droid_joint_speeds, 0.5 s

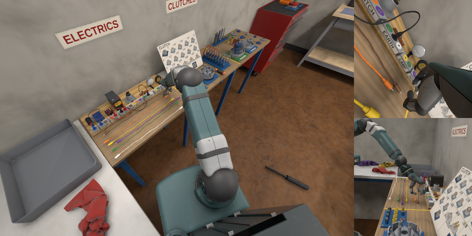R joints 1 60 73 3 -35, 795 -26 903, 20 -35 -92, 90 43 3, 9, tips 18 29 107, 18 65 108, 6 43 74. Torso joints 687. Base. Camera 10 151 1629, 56 -18 -81, -30 -95 0

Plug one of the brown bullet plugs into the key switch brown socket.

[-0.02, 0.20, -0.05, -0.24, -0.21, 0.93, 0.000, 0.000, 0.000, 0.001, -0.001, 0.000, 0.000, 0.000, 0.003, 0.000, 0.000, 0.000, 0.000]
